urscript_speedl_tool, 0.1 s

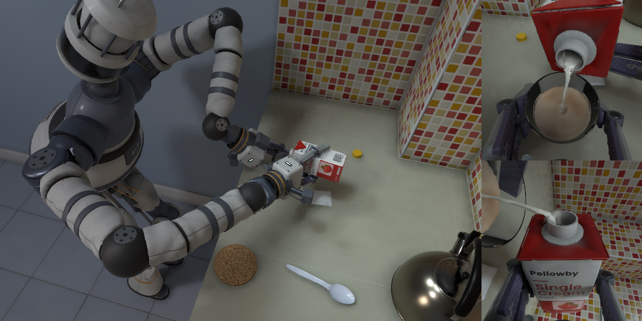R 194 675 592, 76 16 63, 6 -98 17, 54. L 122 746 618, 79 60 -8, -10 0 -100, 69. Camera 1639, 0 75 66, 100 0 0

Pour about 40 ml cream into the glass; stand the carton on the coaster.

speedl(in_tool([-0.008, 0.017, -0.010, 0.09, 0.00, 0.47]), a=5) # right
rq_move(145) # right
speedl(in_tool([0.000, 0.000, 0.000, 0.00, 0.00, 0.00]), a=5) # left
rq_move(117) # left
